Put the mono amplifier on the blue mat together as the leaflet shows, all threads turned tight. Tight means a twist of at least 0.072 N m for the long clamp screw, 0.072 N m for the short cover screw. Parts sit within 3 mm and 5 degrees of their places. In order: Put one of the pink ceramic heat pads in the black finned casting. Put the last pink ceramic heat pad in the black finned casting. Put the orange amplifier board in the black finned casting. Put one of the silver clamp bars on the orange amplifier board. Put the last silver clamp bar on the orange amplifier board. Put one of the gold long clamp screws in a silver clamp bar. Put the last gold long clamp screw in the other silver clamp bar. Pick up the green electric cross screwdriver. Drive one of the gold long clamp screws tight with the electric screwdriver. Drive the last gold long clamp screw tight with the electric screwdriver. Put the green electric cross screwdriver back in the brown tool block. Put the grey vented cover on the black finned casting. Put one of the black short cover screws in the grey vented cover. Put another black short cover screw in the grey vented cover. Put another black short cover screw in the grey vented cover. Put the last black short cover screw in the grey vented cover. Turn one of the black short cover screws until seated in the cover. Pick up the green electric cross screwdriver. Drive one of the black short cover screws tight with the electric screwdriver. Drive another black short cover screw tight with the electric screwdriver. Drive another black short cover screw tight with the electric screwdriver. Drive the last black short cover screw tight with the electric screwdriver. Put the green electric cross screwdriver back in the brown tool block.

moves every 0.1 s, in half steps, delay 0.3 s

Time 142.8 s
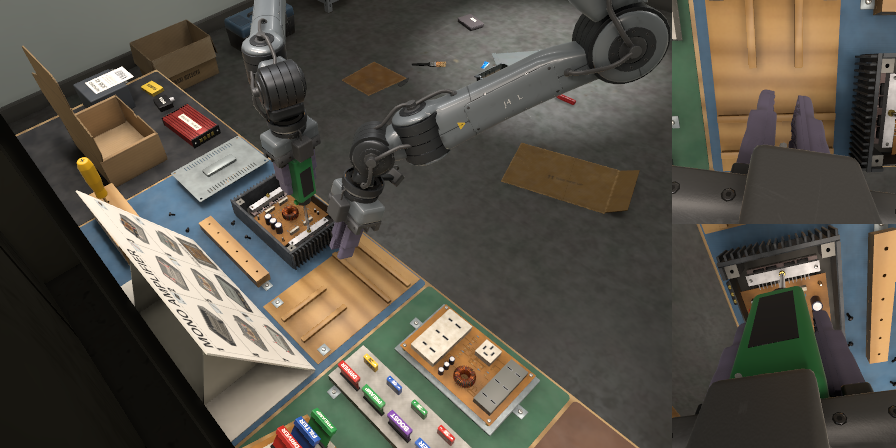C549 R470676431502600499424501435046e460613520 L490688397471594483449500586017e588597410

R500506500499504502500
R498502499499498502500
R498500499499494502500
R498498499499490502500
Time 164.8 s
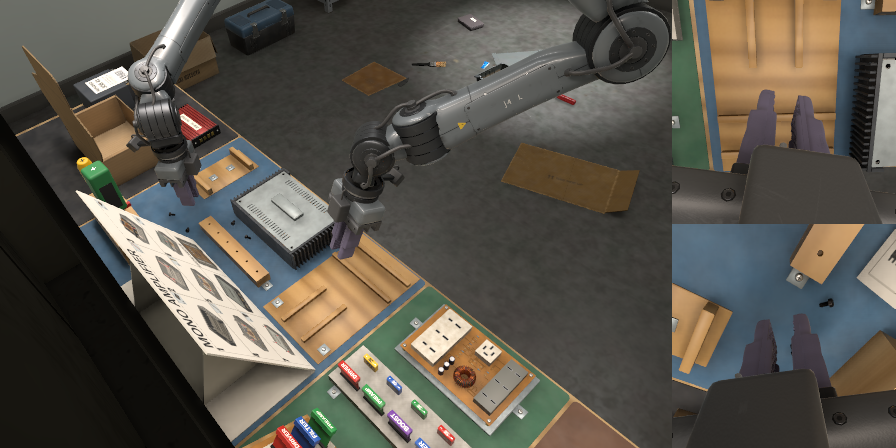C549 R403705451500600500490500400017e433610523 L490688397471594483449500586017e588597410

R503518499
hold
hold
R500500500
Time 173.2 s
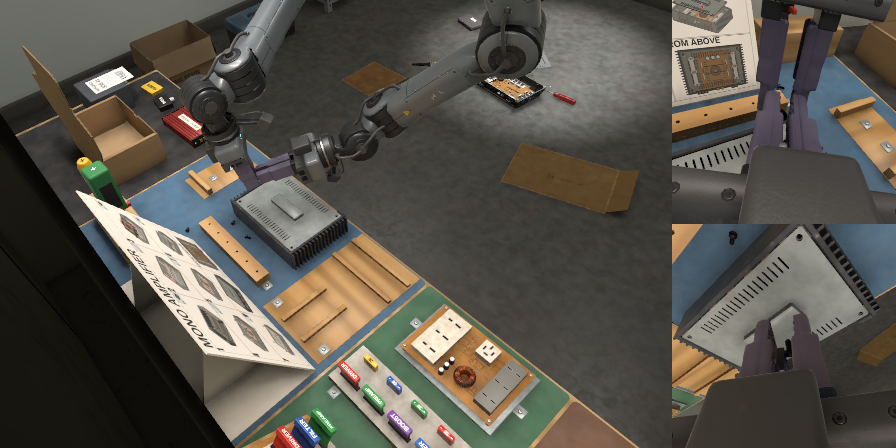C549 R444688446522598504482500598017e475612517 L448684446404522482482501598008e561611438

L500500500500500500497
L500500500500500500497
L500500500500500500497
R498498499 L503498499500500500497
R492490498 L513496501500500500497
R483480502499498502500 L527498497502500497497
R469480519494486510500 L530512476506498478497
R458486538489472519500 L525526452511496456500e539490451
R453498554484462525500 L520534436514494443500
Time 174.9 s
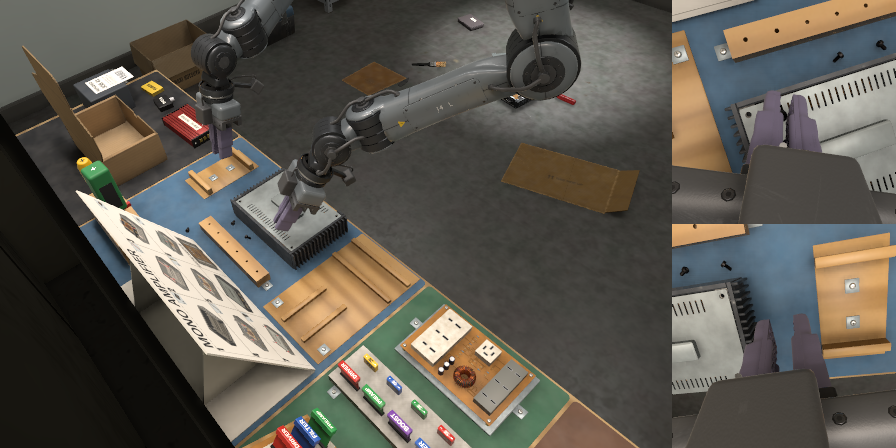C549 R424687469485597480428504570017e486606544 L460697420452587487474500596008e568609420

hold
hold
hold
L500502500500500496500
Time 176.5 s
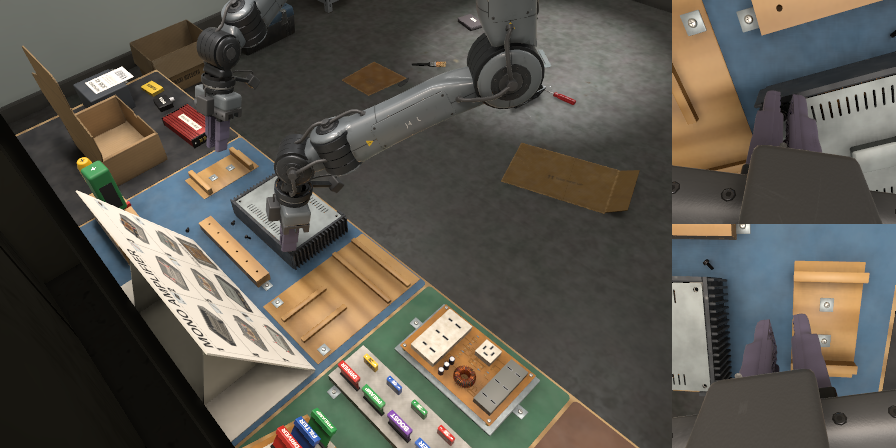C549 R421688474480594472420500560017e490602550 L462705415480598493472502596008e555612420

L500502500500500500510
L500502500500500500509
hold
hold
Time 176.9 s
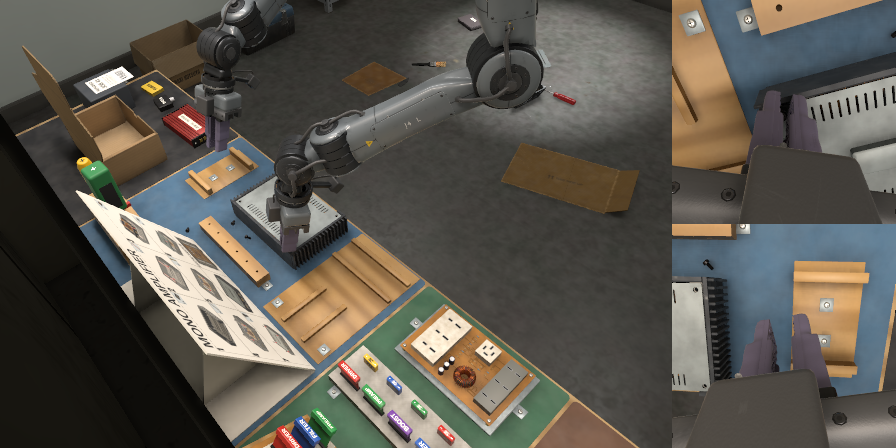C549 R421688474480594472420500560017e489602550 L462705415480598493472502596008e555612420

hold
hold
hold
hold
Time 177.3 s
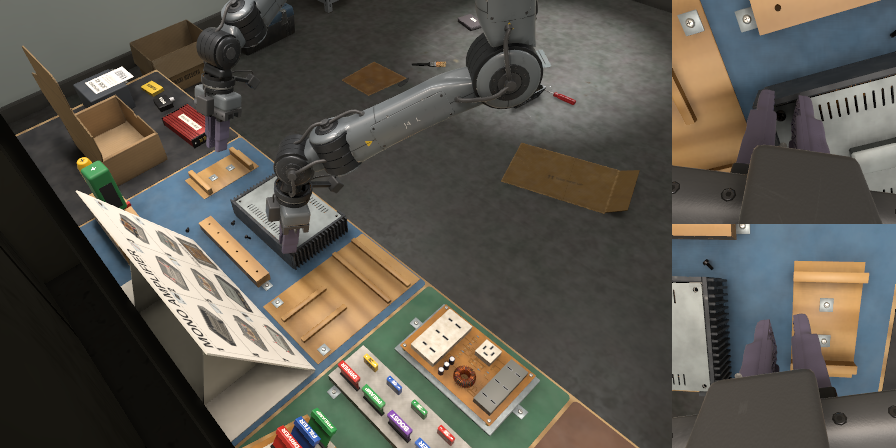C549 R421688474480594472420500560017e489602550 L462705415480598493472502596017e554612420

Re482500515
R498500499e456500537
Re438500548
Re432498547
Re430496543
Re427494539
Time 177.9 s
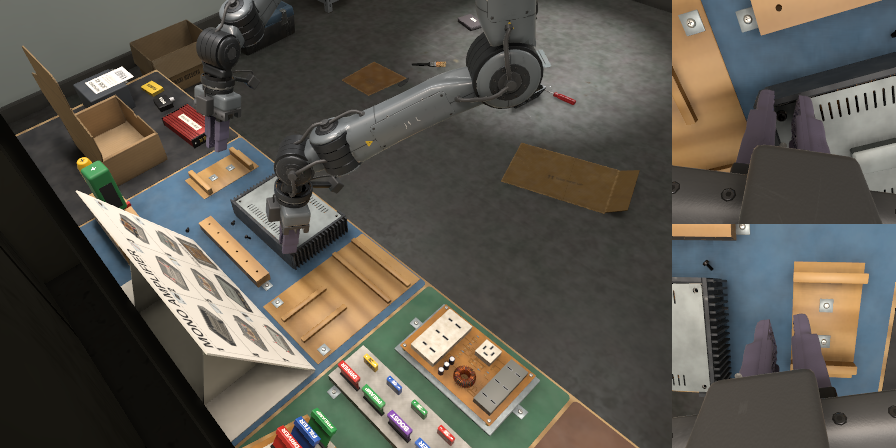C549 R420688474480594472420500560017e485602554 L462705415480598493472502596017e554612420

R500500500e426492534
Re424488528
Re424486521
Re424486517
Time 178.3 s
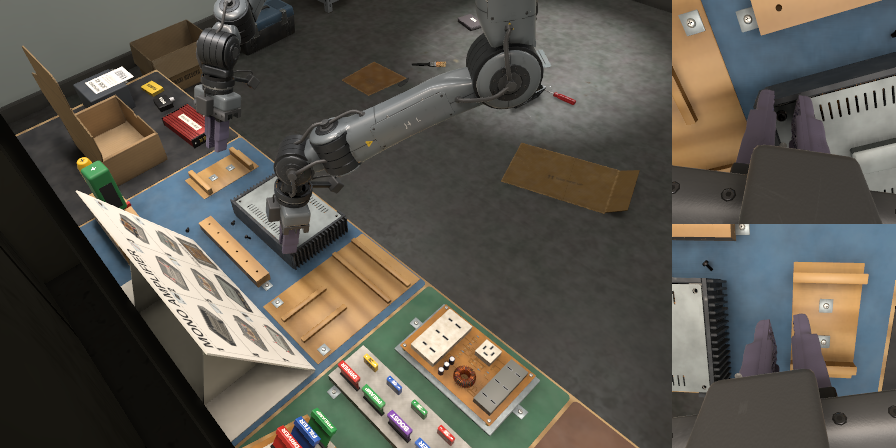C549 R420688474480594472420500560017e469602564 L462705415480598493472502596017e554612420

Re426486513
Re427484507
Re427482503
Re430482497
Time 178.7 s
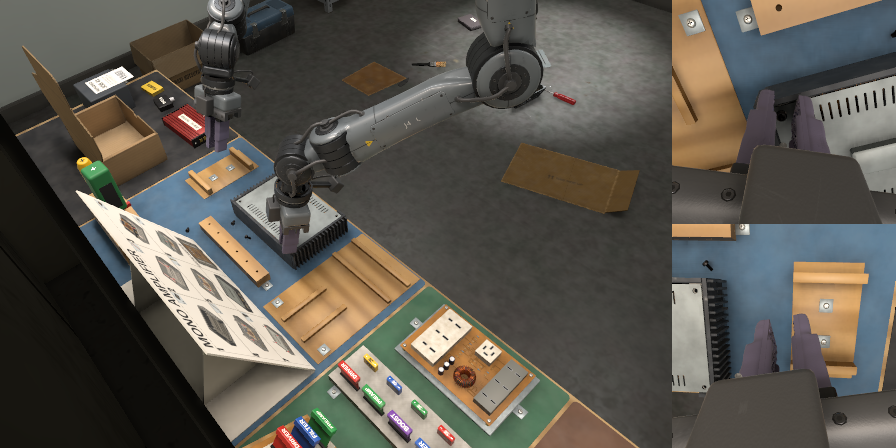C549 R420688474480594472420500560017e452599569 L462705415480598493472502596017e554612420

R498502499500502500500e446486495 L501498498
R498504496501510498500e480498491 L504488498
R496508491500522496500 L518476489501496503500
R491512483498536492500 L543468473499488506500
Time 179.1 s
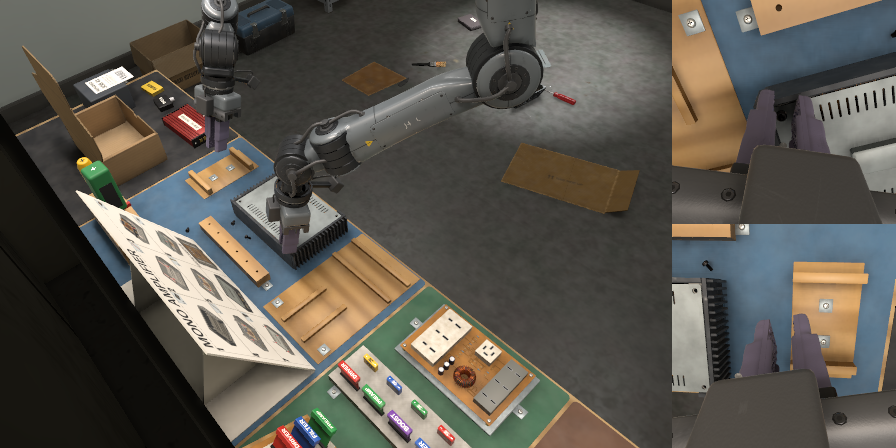C549 R420688474479594472420500560017e436595570 L462705415481598493472502596017e554612420

R487516479496548491500 L566464457497482510500
R484518475497556489500 L578460447496480511500
R483518474497558489500 L581458447496480511500
R483518474497558489500 L574460450497482510500
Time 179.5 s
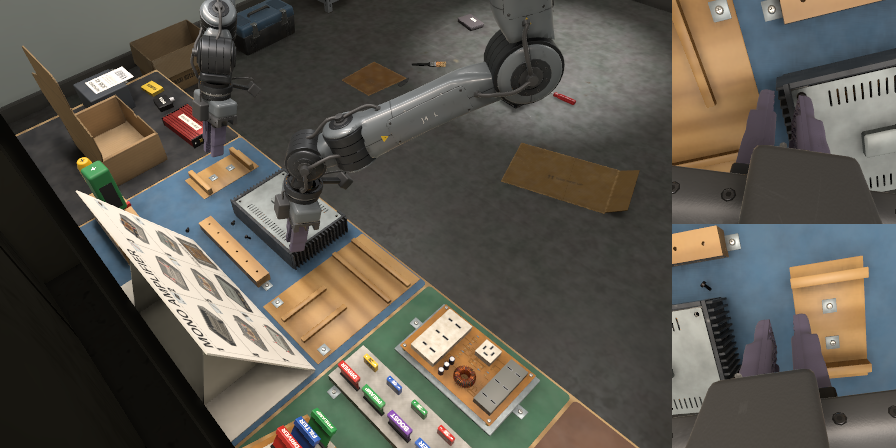C549 R418690471478595476435504576017e437597566 L468699411478597491466501594017e561610420

R483520474499560490500 L562466459498484508500
R483520474499558490500 L542478471497488505500e545474493
R482518474496558491500 L523488483498494503500
R482518476496560491500
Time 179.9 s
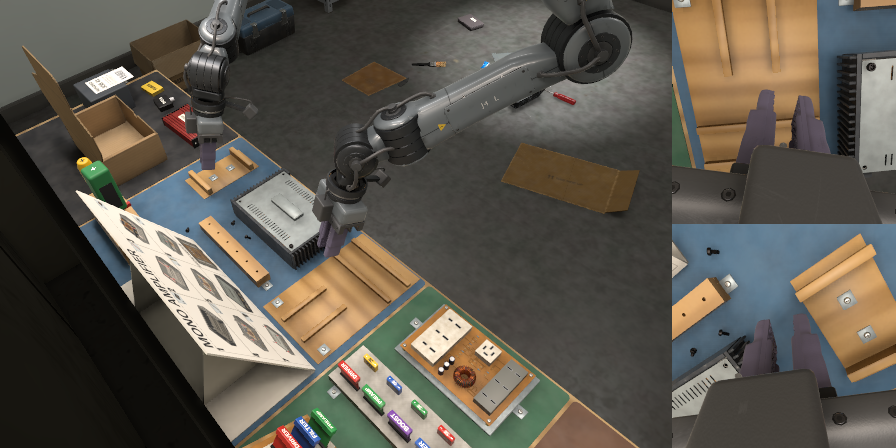C549 R415695466477596484475510596017e447605557 L485690400472595485453500588017e581603420

R484518475499558490500
R485518473499558490500e514514434 L500500500
R485518473497558489500e511510435
R484518475497558489500
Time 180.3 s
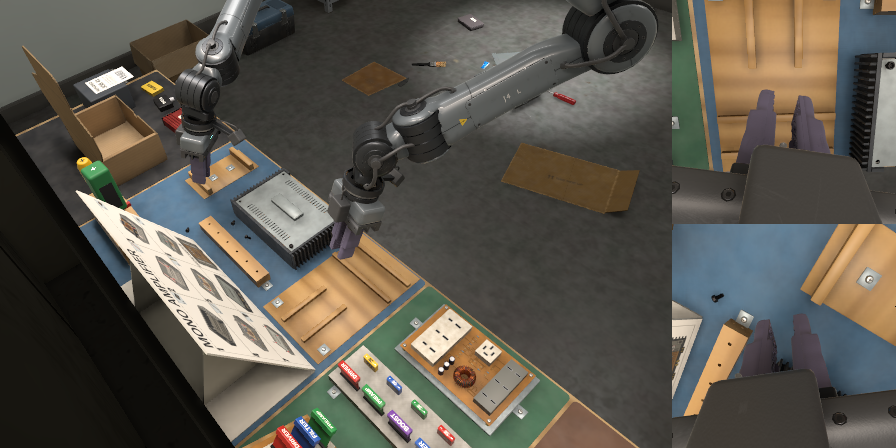C549 R411699459480598493526512596017e457612539 L490688397471594483449500586017e588599419

R485520473497558489500
R485520473497558489500
R485518473498558492500
R485518473498560492500e493496434
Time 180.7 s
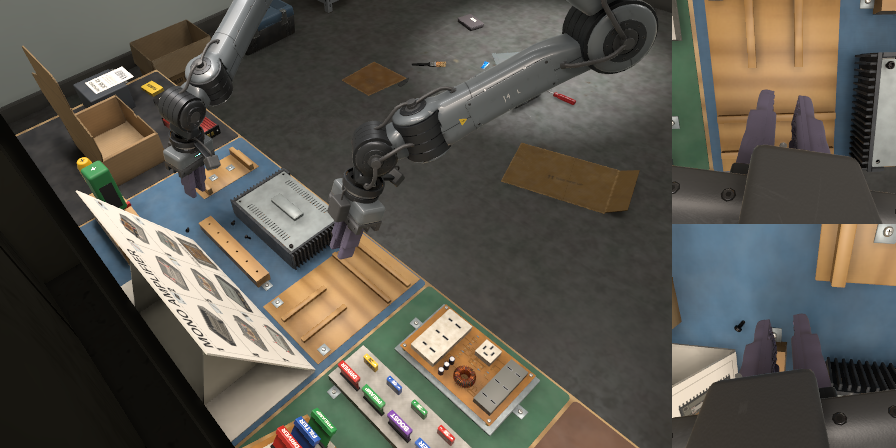C549 R407704454487599498566510574017e460613524 L490688397471594483449500586017e588599419

R485518473497558489500e487494438
R485516473497554489500
R488514477498546492500
R494510483498532495500
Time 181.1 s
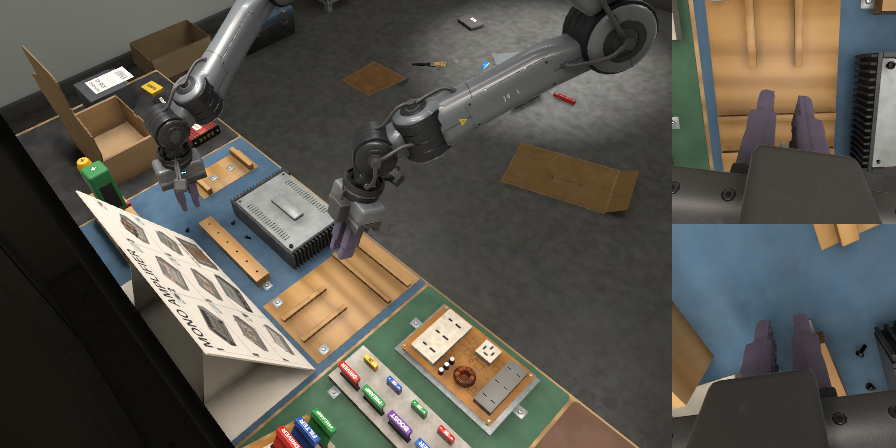C549 R405708448494600500591505542017e459613512 L490688397471594483449500586017e588599419

R497506494499518497500
R499502497500508500500
R500500500
R500500500500500500500
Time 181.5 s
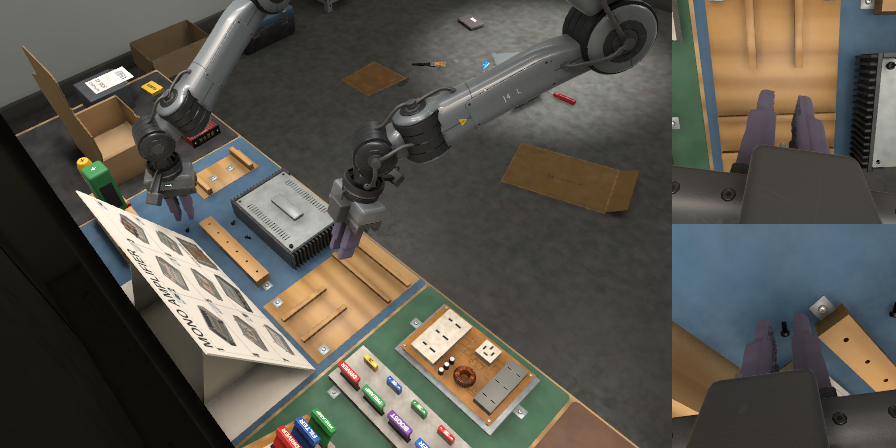C549 R402710444500600500599500513017e457611500 L490688397471594483449500586017e588599419

hold
R497502501500498500500
R498510499500492500500
R497518501500486500500
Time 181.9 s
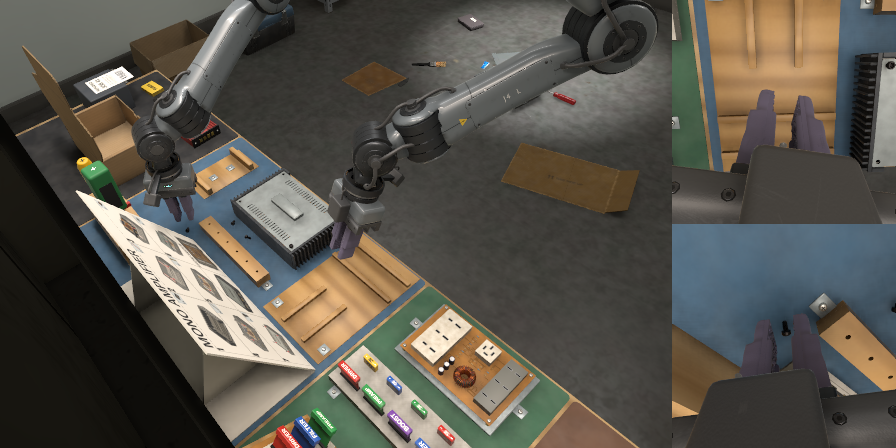C549 R402711444500600500599500510017e457611499 L490688397471594483449500586017e588599419

R496524500500484500500
R496528500500486500500
R497526501500492500500
R500520500
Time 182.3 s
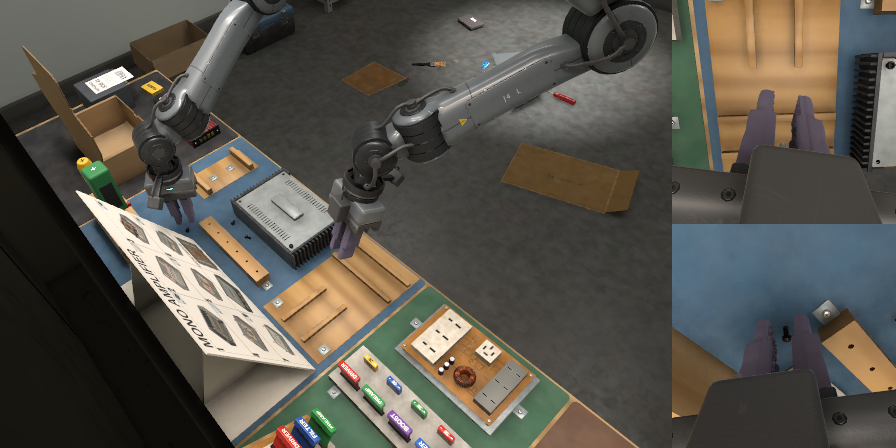C549 R402713444500600500598500518017e455610499 L490688397471594483449500586017e588599419

hold
hold
hold
R500502500500500500493
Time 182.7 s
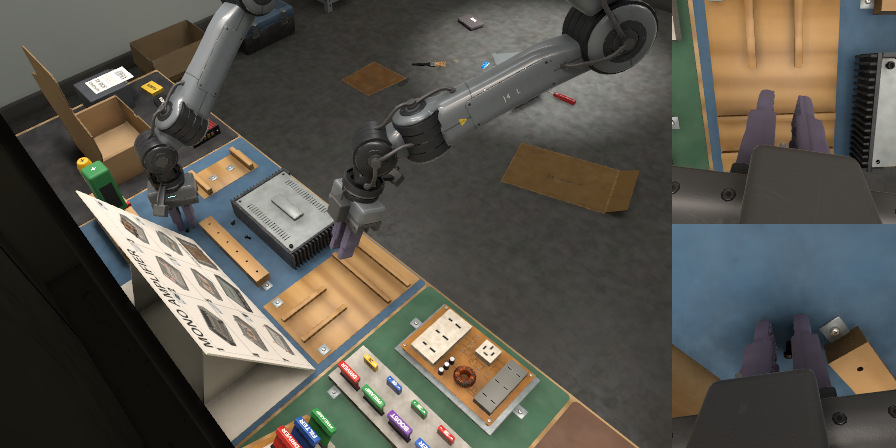C549 R401718444500600500597500523017e451609496 L490688397471594483449500586017e588599419

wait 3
R500502500500500500497
hold
R502502501500500500497
hold
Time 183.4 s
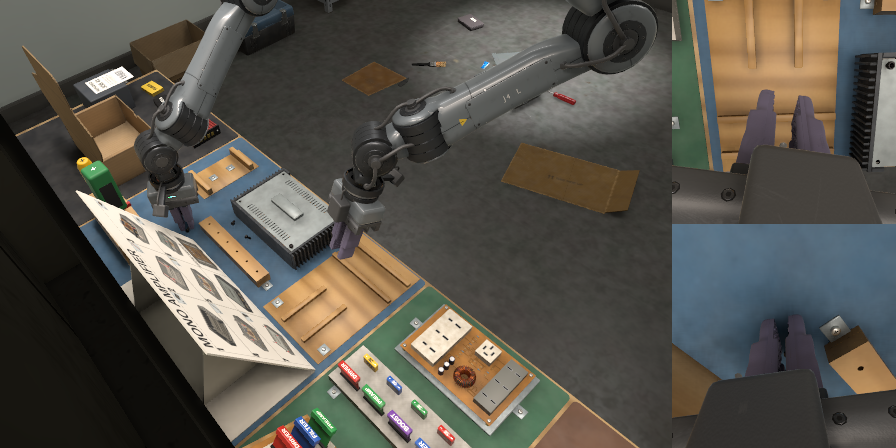C549 R401718444500600500597500523004e451609496 L490688397471594483449500586017e588599419

hold
hold
R500488500 L498490503499500502500
R504476500500496500500 L491482511499502506500
R519468499499482497500 L470488536494506519500
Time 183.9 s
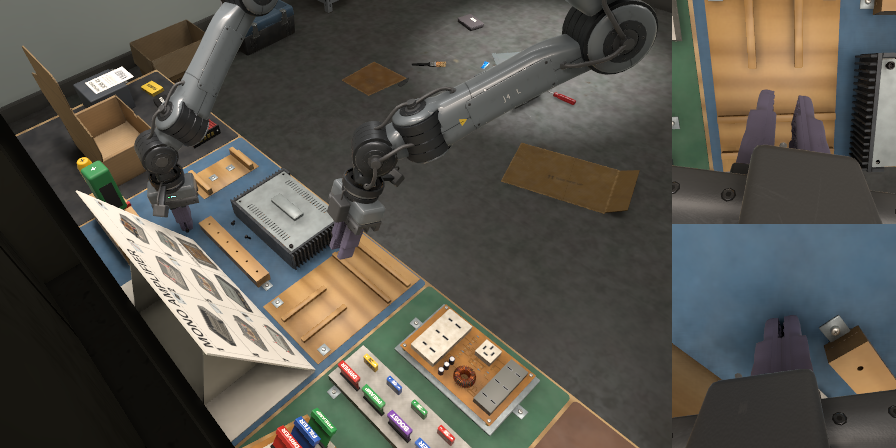C549 R401718444500600500597500523003e451609496 L490688397471594483449500586017e588599419

R534464501496466495500 L451496562488512534500
R544464504495454493500 L439500580483514543500
R554466503495446493500 L432498588482516547500
R554468503495444493500 L430496591480516551500
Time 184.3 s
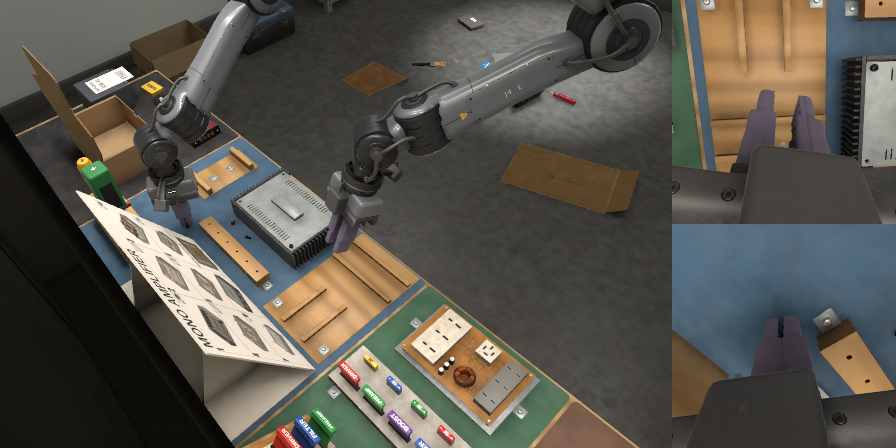C549 R403714443501600500596499529003e455611499 L487686400464591481451498587017e589598419

R556468502496444491500e520504541 L432496592480516551500
R556468502496442491500 L433494595480518551500
R554468503495442493500 L432492592481518549500
R556468502495444493500 L440492586483516546500
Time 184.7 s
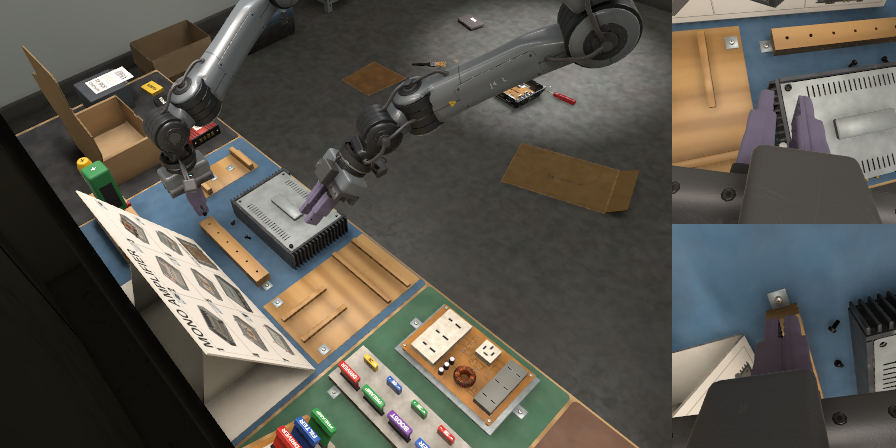C549 R416705444507600497574496567003e463613512 L471685421429566476465496593017e584602430

R556468502495444493500 L448492576486514541500
R555468501494442490500 L462494555490510529500
R554468503496444491500 L477496533495506518500
R552470502495448493500 L492498514
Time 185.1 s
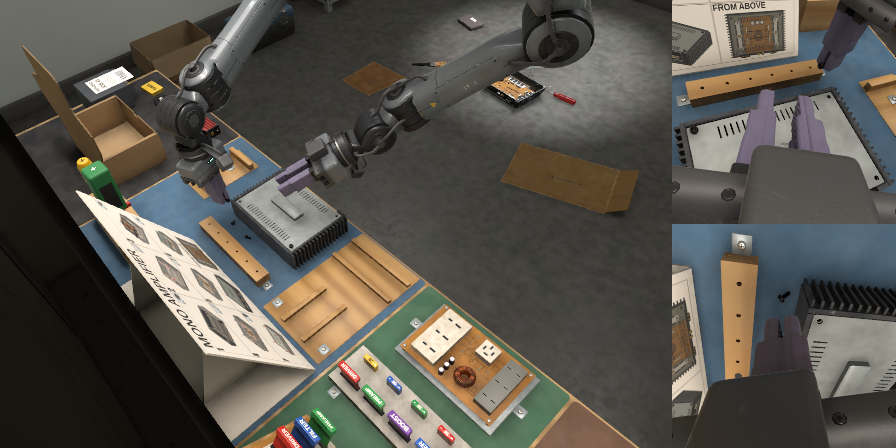C549 R427699445513599498543496590003e466613517 L458684439410538479476498597017e575606437

R547474501495452493500 L498500503499502502500
R534480501497464494500
R521488500499478497500
R509494500
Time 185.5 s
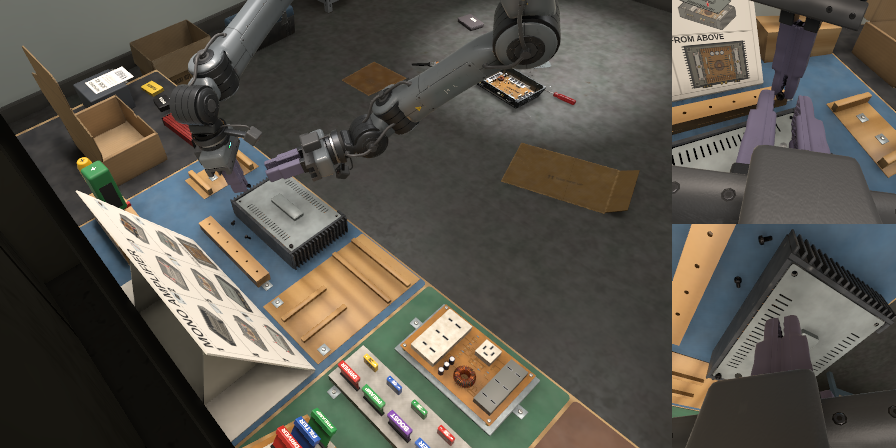C549 R439691445519598501501499600003e471613520 L452683447404522482482500598017e567609441

hold
R500500500
hold
hold
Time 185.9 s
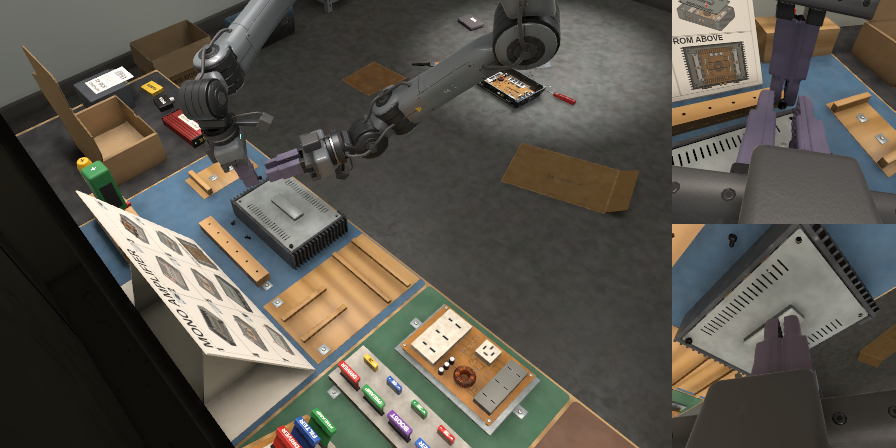C549 R444688446521598504482500598003e473612520 L452683447404522483482500598017e567609441

L494502499499498502500
L487504499
L482504499
L484504496
L484504496
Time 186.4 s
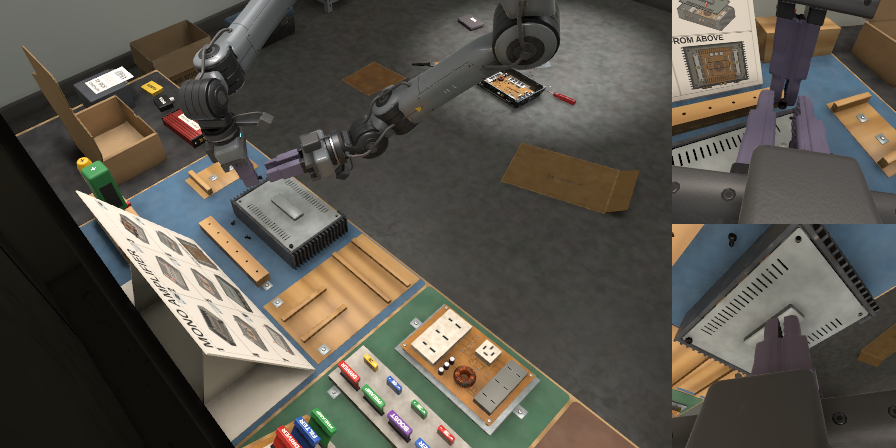C549 R444688446521598504482500598003e473612520 L451683447404521482481500598017e565609442

L488504498
L494502499
hold
L500500500500500500492
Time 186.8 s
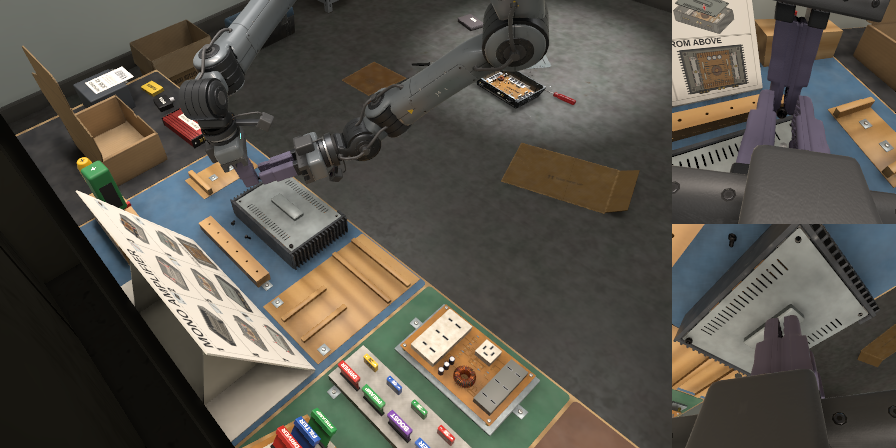C549 R444688446521598504482500598003e473612520 L448684446404521482481500598017e562610442

hold
hold
hold
L500500500500500500495
L500500500500500500497
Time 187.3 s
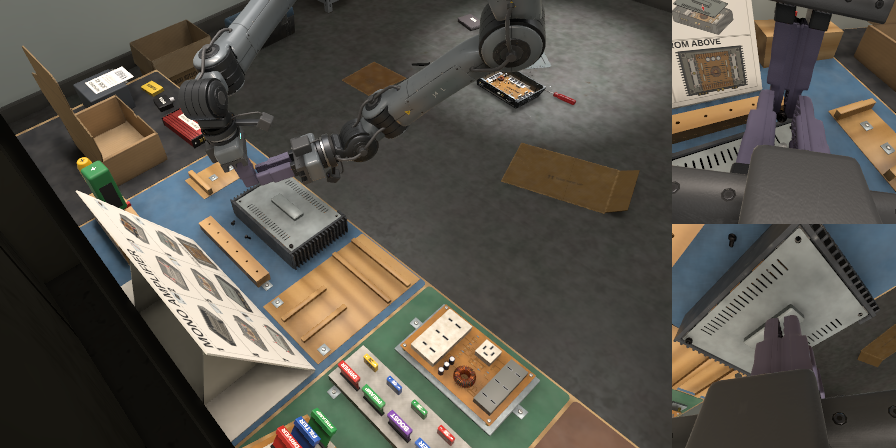C549 R444688446521598504482500598003e473612520 L447684446404521482481500598017e562610442

hold
L500500500500500500497
L500500500500500500497
L500500500500500500497
L500500500500500500497
L500500500500500500497
L500500500500500500497
R500500500500500500514 L500500500500500500497
L500500500500500500497
L500500500500500500497
L500500500500500500497
L500500500500500500497
L500500500500500500497
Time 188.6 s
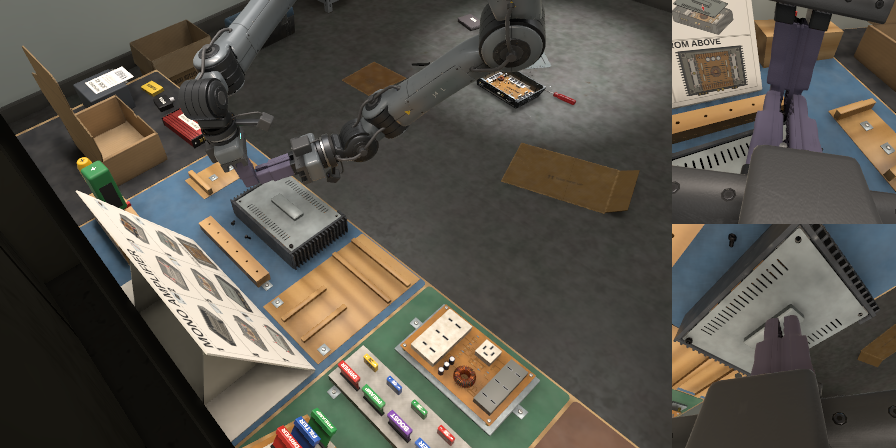C549 R444688446521598504482500598003e473612520 L447684446404521482481500598008e562610442

L500500500500500500497
L500500500500500500497
L500500500500500500497
L500500500500500500497
L500500500500500500497
R498498499 L502500501500500500497
R492488498 L510498503500500500497
R484478500499496502500 L521496507501500498497
R470480517493484508500 L522506517504498484497
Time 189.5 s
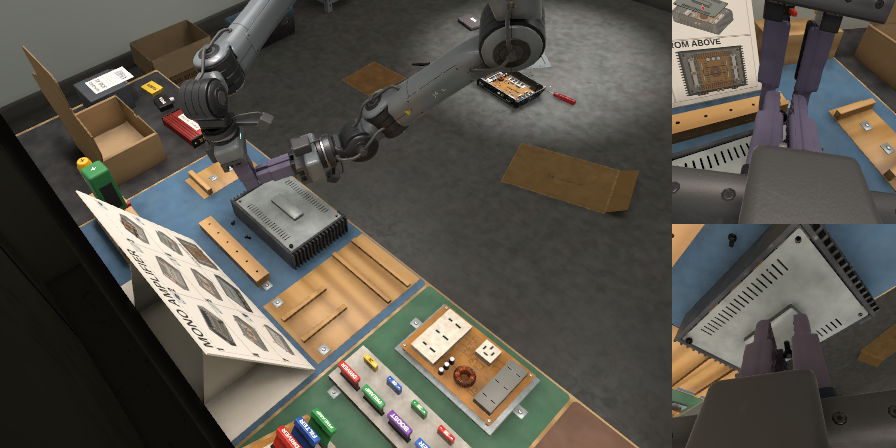C549 R444688446521598504482500598017e473612520 L447684446404521482481500598008e562610442

R457488540487472518500 L517518528508496465500
R450500559484462528500 L506524538512496454497
R452510565482456531500 L502530540513496448497
R453512567480452532500e408474634 L500532541513496445497
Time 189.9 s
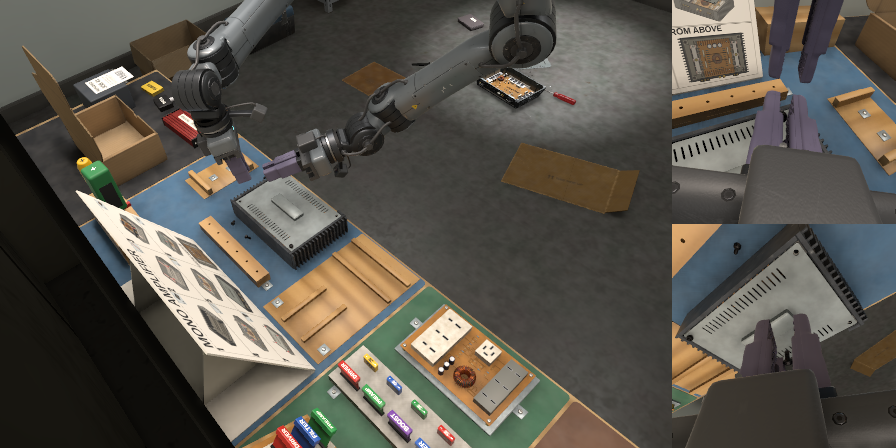C549 R439684448516599502474503597017e473612522 L451685449406530481480500598008e565609442

R455512567480452532500e381454637 L501532542513496445497
R456512565481454530500e377438621 L503532543513494445497
R462510559482458529500 L506530542513494445500
R470506545485468522500 L505528540512496447500e430502539
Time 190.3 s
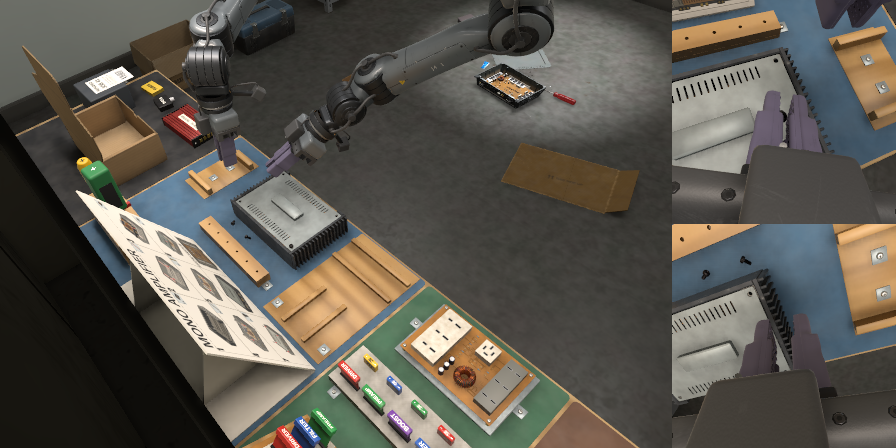C549 R428686462494599489442505581017e459610547 L452692458426565483477499597008e566608449

R481504526490480513500 L504524537511496451500e427504519
R492502509 L505518524507498467500e443506503
R498502503499498502500 L503514511505500482500e469504494
L502510504502500492500e485502494
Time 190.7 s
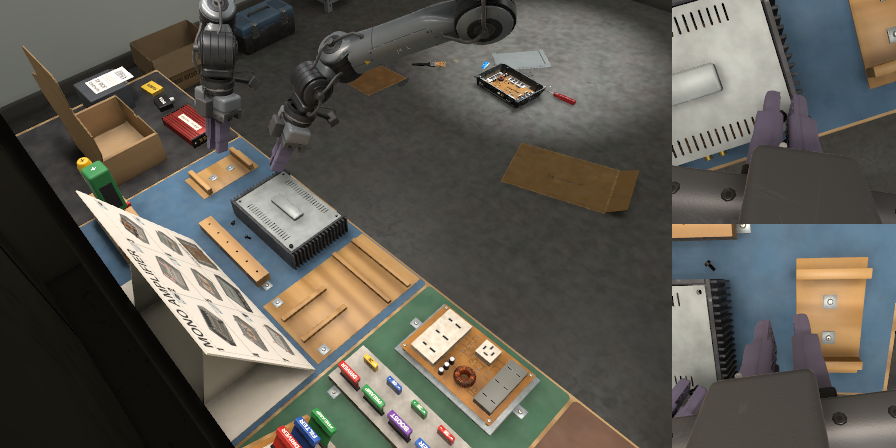C549 R421688473480595474421501561017e437596568 L453698467458590489473500596008e554608458

R500500500
hold
hold
L501504498499500497497
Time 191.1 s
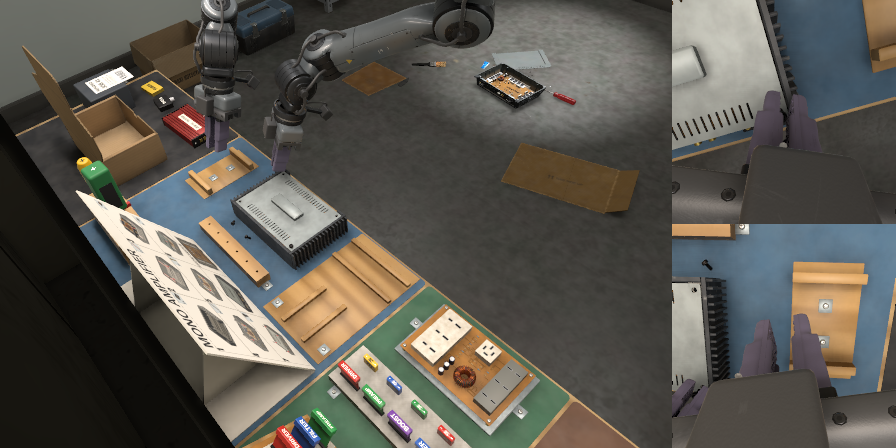C549 R420688474480594472420500559017e435594570 L453701470470595491472500596008e546608458

L503508499501500494497e487504490
L502508501500498491497e486506485
L503508499499498493500e485506487
L502510501500500496500e488504489
L501512498e493504489
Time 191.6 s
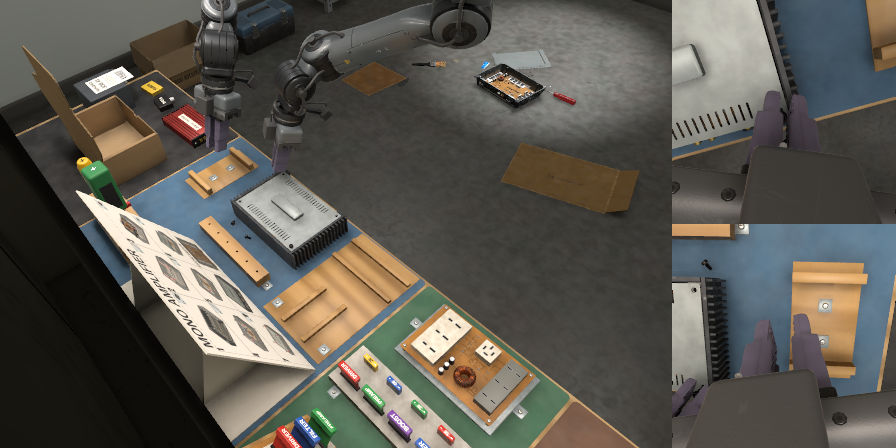C549 R420688474480594472420500559017e435594570 L454702470473596491472501596008e543609457

L500512500e495504488
L500510500e495504488
L500506500
hold
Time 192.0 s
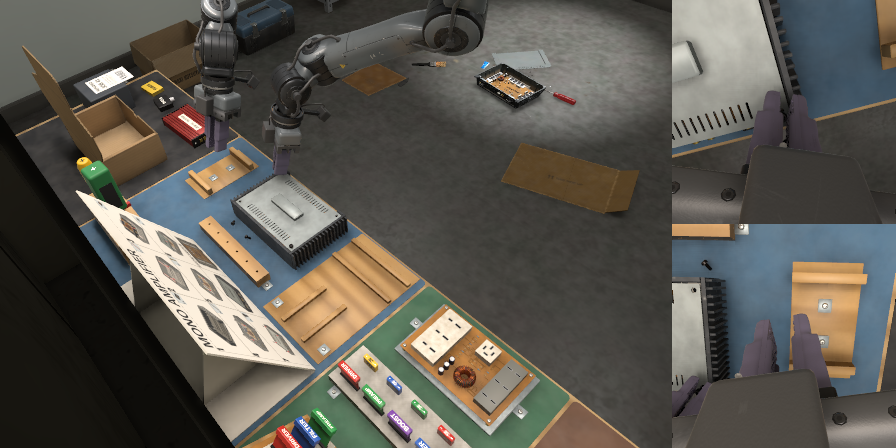C549 R420688474480594472420500559017e435594570 L454704470476597491472502596008e542610455

hold
L500502500500500500510
L500502500500500500509
hold
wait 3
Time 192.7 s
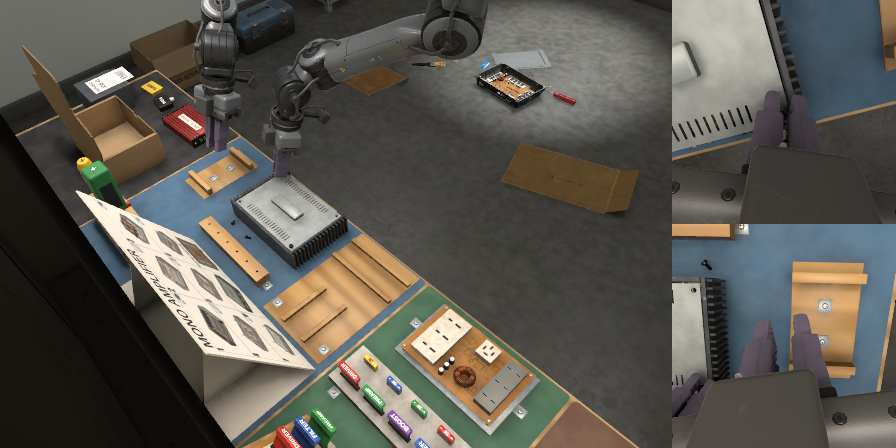C549 R420688474480594472420500559017e435594570 L454705469476597492472501596008e541610453

hold
hold
L499490506
L499480506
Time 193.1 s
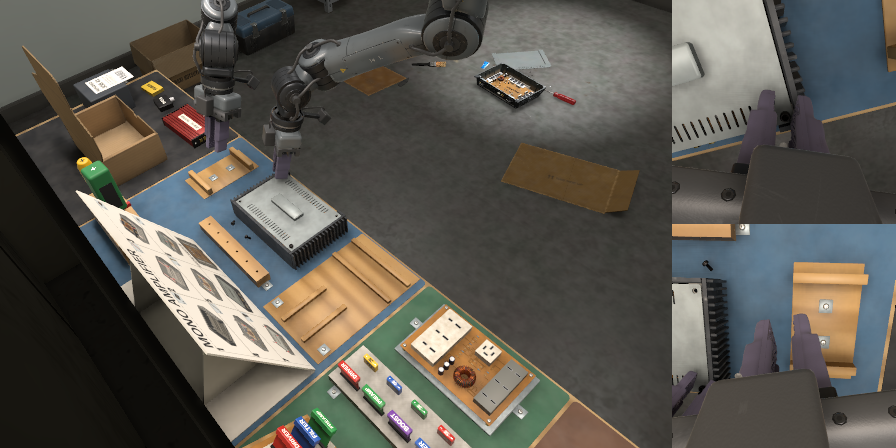C549 R420688474480594472420500559017e435594570 L454705469476597491472502596016e541610453

L499484502e502508469
Le493514439
Le486514430
Le485510434
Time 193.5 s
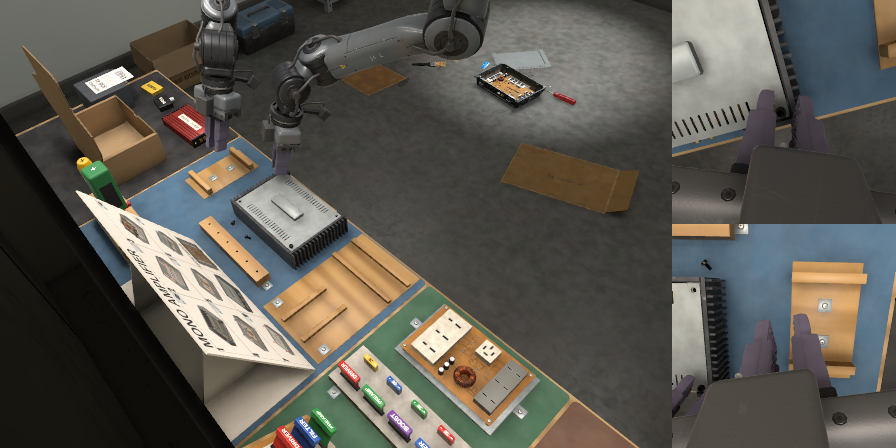C549 R420688474480594472420500559017e435594570 L454702470476597492472501596017e542610453

Le481506436
Le479502440
Le476500445
Le474498449
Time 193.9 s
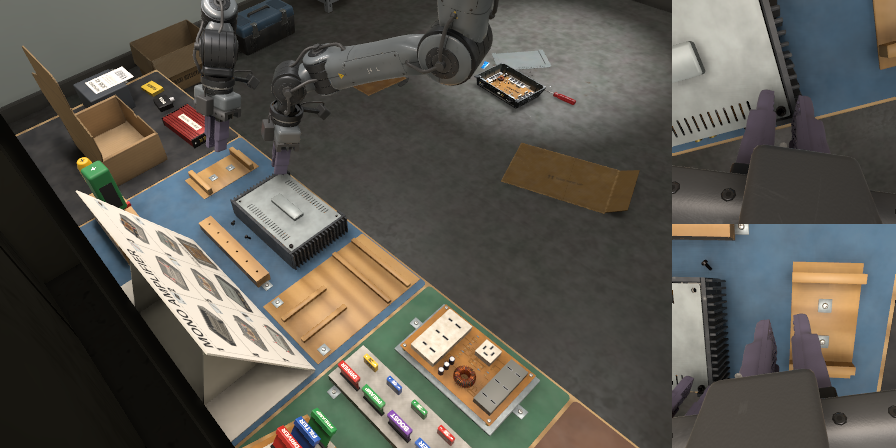C549 R420688474480594472420500559017e435594570 L454702470476597491472502596017e539613439

Le472496452
Le469494457
L493496487501494498505e478494467
L481488460506482494500e497498485
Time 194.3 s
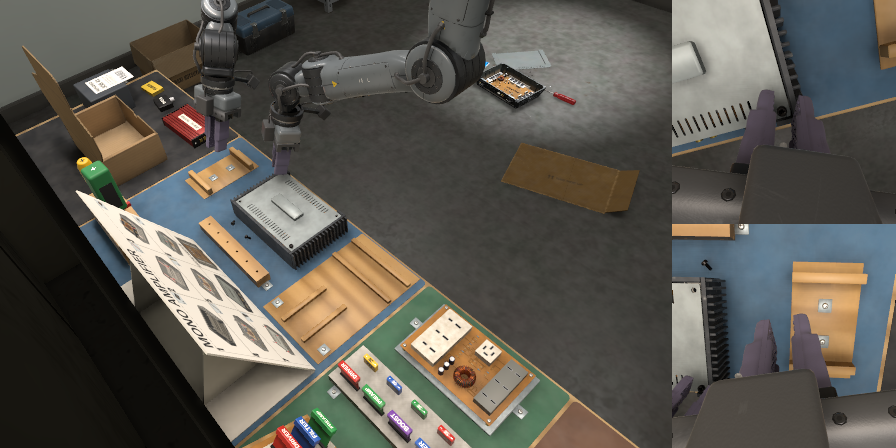C549 R420688474480594472420500559017e435594570 L454702469476597491472502596017e534613426

L468484434510468490500
L460488416510460487500
L457494409510456487500
L455496405512456486500
